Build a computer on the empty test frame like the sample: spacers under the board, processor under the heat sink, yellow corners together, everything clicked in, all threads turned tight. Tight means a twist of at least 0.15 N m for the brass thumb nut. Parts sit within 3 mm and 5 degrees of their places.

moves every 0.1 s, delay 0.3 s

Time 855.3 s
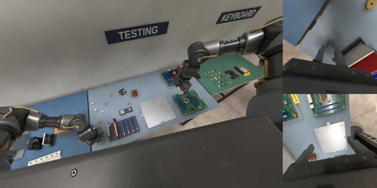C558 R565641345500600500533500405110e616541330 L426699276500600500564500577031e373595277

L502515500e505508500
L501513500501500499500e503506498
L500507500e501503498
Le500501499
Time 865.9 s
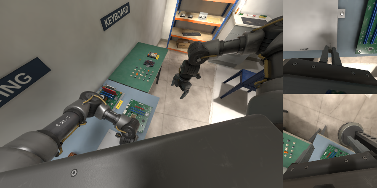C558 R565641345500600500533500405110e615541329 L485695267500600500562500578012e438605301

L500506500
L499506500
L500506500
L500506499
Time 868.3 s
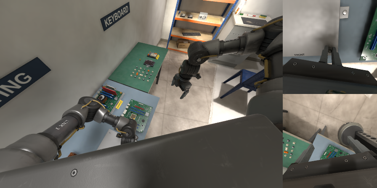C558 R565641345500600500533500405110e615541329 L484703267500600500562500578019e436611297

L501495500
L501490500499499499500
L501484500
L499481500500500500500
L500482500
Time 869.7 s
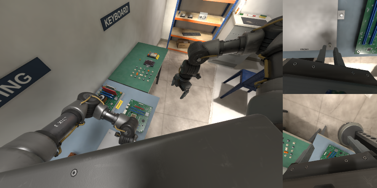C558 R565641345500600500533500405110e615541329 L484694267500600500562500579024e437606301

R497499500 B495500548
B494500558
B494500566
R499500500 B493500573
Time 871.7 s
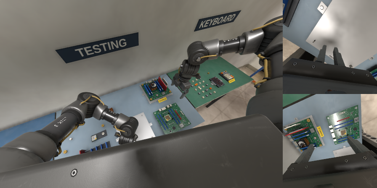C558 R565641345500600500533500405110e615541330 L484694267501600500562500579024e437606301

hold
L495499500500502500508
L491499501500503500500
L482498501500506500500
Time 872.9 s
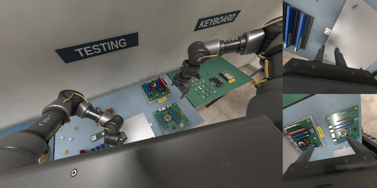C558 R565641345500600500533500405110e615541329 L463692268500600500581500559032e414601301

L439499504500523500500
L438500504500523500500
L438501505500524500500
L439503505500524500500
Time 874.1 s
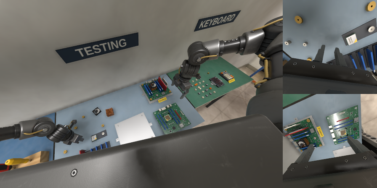C558 R565641345500600500533500405110e616541330 L385693274500600500593500463032e350576250

L476507501500509500500e499502495
L487508501500506500500
L494508501
L498506501
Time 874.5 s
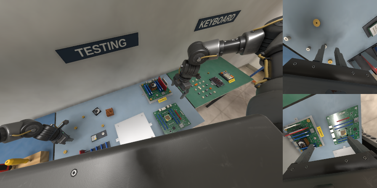C558 R565641345500600500533500405110e616541330 L368696275500600500583500445032e349575245

L500503500
hold
hold
L500500500
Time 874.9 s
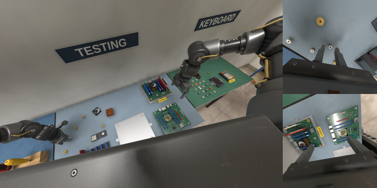C558 R565641345500600500533500405110e615541329 L366698275501600500581499442032e349576245

hold
L500501500
L500506499500501501500
L500512498
L500514499
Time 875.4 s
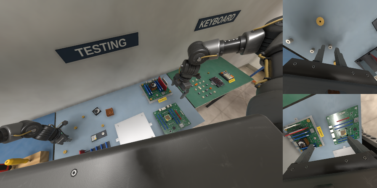C558 R565641345500600500533500405110e615541329 L366699276500600500581500442032e349577246

L501512500
L501507500
hold
L500500500
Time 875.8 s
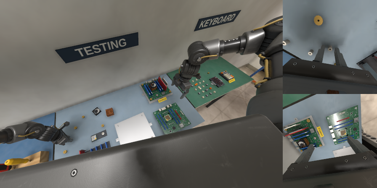C558 R565641345500600500533500405110e615541329 L366703275500600500581500441032e350579247

L500500500500500500468
hold
hold
hold
hold
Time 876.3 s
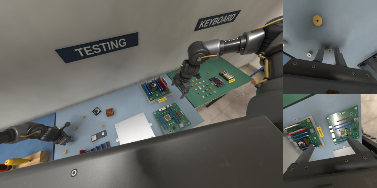C558 R565641345500600500533500405110e615541329 L366704275500600500581500441022e351581248

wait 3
L501495499
L503490499501499499500
L510487498
L517486496
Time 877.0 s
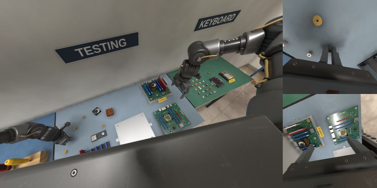C558 R565641345500600500533500405110e615541329 L366704275500600500581500441012e351581248

L528486494
L537487493
L547488491
L555488490e507507516
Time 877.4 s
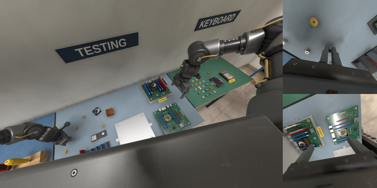C558 R565641345500600500533500405110e616541330 L371699274500600501581500442012e349578246

L560489489e511511524
L562489489
L563489488
L563490488
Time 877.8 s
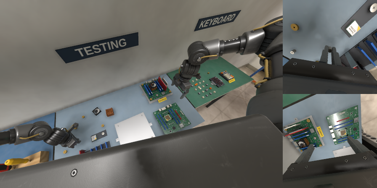C558 R565641345500600500533500405110e615541330 L391694270500600501581500442012e350579248

L563493488
L563497488e553531556
L562500488e565532558
L562501489e577532554
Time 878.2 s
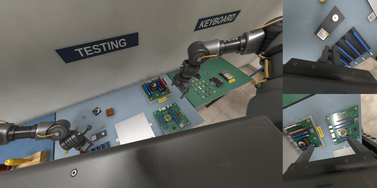C558 R565641345500600500533500405110e615541330 L417690265501600501581500442012e359587261

L563503488
L562504488
L557504489e591514533
L551503490e584505526
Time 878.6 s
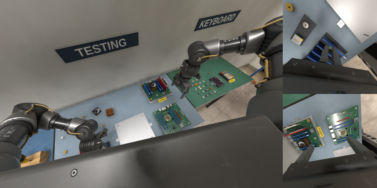C558 R565641345500600500533500405110e615541329 L443689260501600501581500442012e383600284

L542504492e570499518
L533505493e551499509
L522505496e532501502
L513505497e515504498
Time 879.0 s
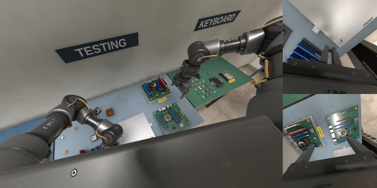C558 R565641345500600500533500405110e615541329 L465691256500600501581500442012e419608297

L506504498e505504497
hold
hold
hold
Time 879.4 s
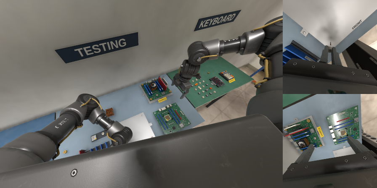C558 R565641345500600500533500405110e615541329 L474694255500600501581500442012e434608299

L500500500
hold
hold
L500501501
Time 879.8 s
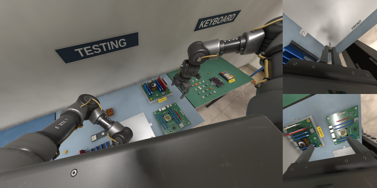C558 R565641345500600500533500405110e615541329 L474694254500600500581500442012e434609299

L501502503
L502503504
L502504503
L501505501
L500506500
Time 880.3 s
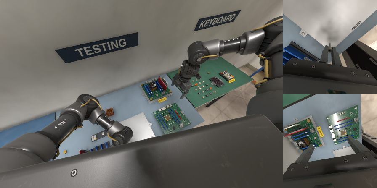C558 R565641345500600500533500405110e615541329 L474694255500600500581500442012e434609299

L499506500500500501500
L499506500
L500506500
L500506500
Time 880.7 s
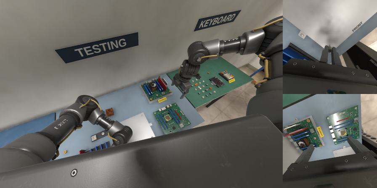C558 R565641345500600500533500405110e615541329 L474697256500600500581500442012e433609298

L500506500
L499506500
L500506500
L500506500
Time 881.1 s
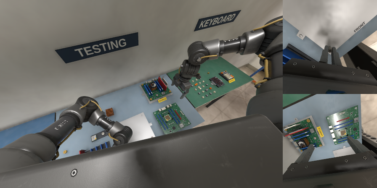C558 R565641345500600500533500405110e615541329 L474699256499600500581501442012e432611297

L500506500e493506494
L500505500e492507493
L500505500
hold
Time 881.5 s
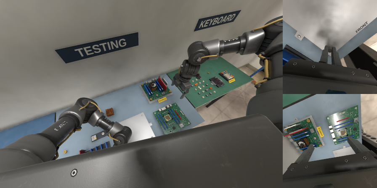C558 R565641345500600500533500405110e615541329 L474702256499600500581501442012e430613295

hold
L500501500500500500512
hold
hold
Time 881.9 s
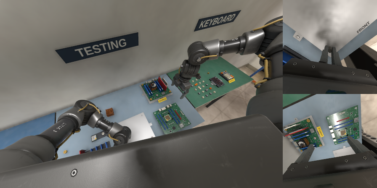C558 R565641345500600500533500405110e615541330 L475703256500600500581501442012e429614294

hold
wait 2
L500492500500500499500
L499485500
L495480501
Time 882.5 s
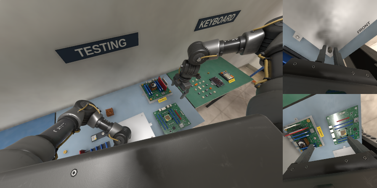C558 R565641345500600500533500405110e615541329 L474703256499600500581501442024e429614294

L490480501
L480483503
L471489505
L460493507
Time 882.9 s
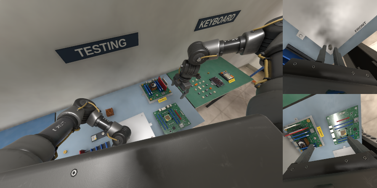C558 R565641345500600500533500405110e615541329 L474698256501600500581500442024e429612296

L451494508500501500508
L443495510e414488471
L438496511e404485456
L436497510
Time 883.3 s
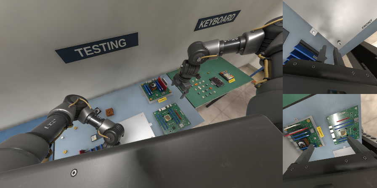C558 R565641345500600500533500405110e615541329 L462693258500600500581500442024e417607298

L436497510500500500500
L438498511
L437499512
L437500511
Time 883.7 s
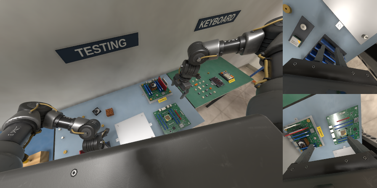C558 R566641345500600500533500405110e616541329 L435691263500600500581500442032e375596278

L437501511
L436503511
L437504511e481476470
L438504511
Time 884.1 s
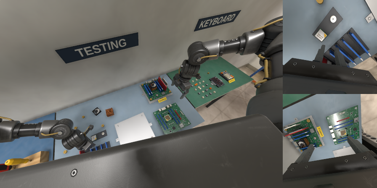C558 R565641345500600500533500405110e615541329 L412691267500600500581500442032e358586262

L438504511
L438504511
L440505510
L446505509
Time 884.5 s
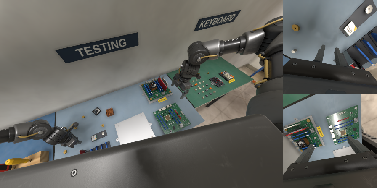C558 R565641345500600500533500405110e616541330 L386692272500600500581500441032e350576249

L454505508
L464505507
L474506505
L484508503
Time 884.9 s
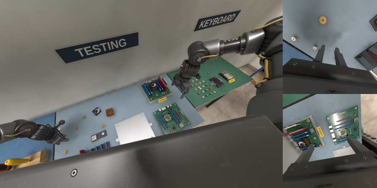C558 R565641345500600500533500405110e616541330 L362694276501600500581499441032e348573243

L492508501
L497506500
L499503500
hold
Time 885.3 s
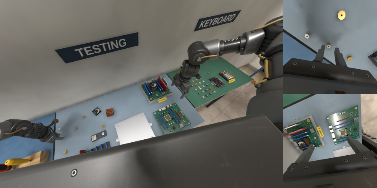C558 R565641345500600500533500405110e615541329 L349697278501600500581500441032e348575245

hold
hold
L501507500
L502513500
L501515499
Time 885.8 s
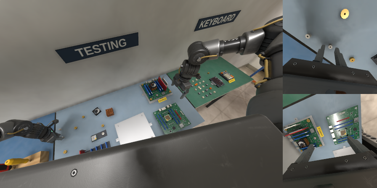C558 R565641345500600500533500405110e615541329 L349699278500600500581500441032e349576245

L500512500
L500507500
hold
L500500499
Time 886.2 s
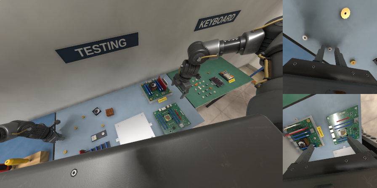C558 R565641345500600500533500405110e615541329 L349703278500600500581500441032e350579247

L500500499500500500468
hold
hold
hold
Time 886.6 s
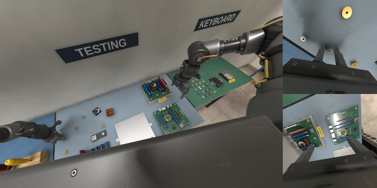C558 R565641345500600500533500405110e615541329 L349704278500600500581500441032e351580247

hold
hold
hold
hold
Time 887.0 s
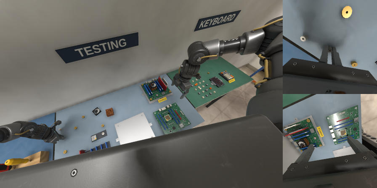C558 R565641345500600500533500405110e616541329 L349705278500600500581500441012e351580247

L501496500
L503493501
L509490502
L517490504e498491502
L527491505
L535494507
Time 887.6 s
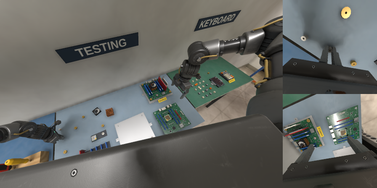C558 R565641345500600500533500405110e616541329 L350703278500600500581500441012e350579246

L545495509
L553495511
L558494512
L560494512
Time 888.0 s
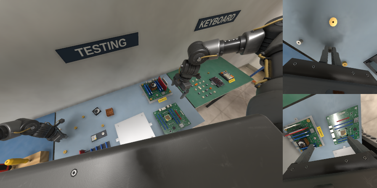C558 R565641345500600500533500405110e615541329 L360700280500600500581500441012e350577248

L561494512e517509533
L561495512
L561495513
L561496512
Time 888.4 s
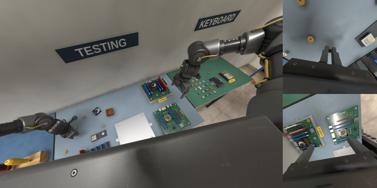C558 R565641345500600500533500405110e616541330 L383697285500600500581500441012e353580256

L561496512
L561497512
L561497512
L560497511e547512539
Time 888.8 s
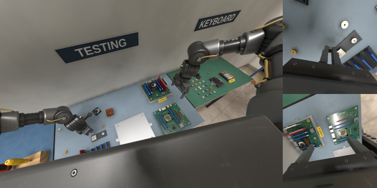C558 R565641345500600500533500405110e615541329 L408695290500600500581500441012e363585271

L556496511
L549496510
L540497508
L531499505
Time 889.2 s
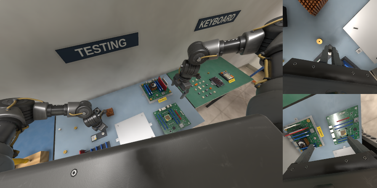C558 R565641345500600500533500405110e615541329 L436694295500600500581500441012e385593291

L521501503
L513503502
L506503502
hold
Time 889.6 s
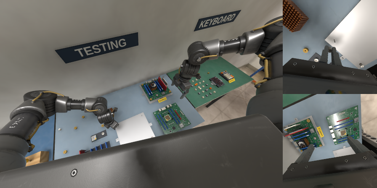C558 R565641345500600500533500405110e615541329 L451693298500600500581500441012e397595297

hold
L500500499
hold
hold
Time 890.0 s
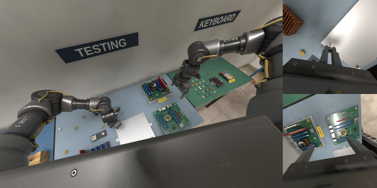C558 R565641345500600500533500405110e615541329 L454694299500600500581500441012e399596298

hold
L501501501
L502502503
L502503504
L501504503
L501505501
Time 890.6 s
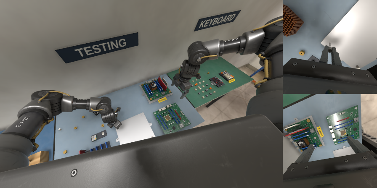C558 R565641345500600500533500405110e615541329 L454694299500600500581500441012e399596298

L500506500
L499506500
L499506499
L500506499
